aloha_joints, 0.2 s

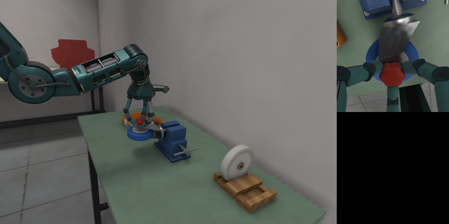R joints -8 24 86 28 -82 137, 544 120 150, -2 0 -100, -58 -81 1, 33, tips 0 -26 151, 21 12 152, -21 12 152. Torso joints 826. Base. Camera 367 -528 446, 38 85 -36, 92 -38 6
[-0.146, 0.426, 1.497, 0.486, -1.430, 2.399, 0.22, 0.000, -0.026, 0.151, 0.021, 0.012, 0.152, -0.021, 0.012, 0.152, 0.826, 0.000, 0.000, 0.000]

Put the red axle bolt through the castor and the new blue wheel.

[-0.212, 0.368, 1.592, 0.190, -1.290, 2.873, 0.14, 0.000, -0.027, 0.151, 0.022, 0.012, 0.152, -0.022, 0.012, 0.152, 0.826, 0.000, 0.000, 0.000]
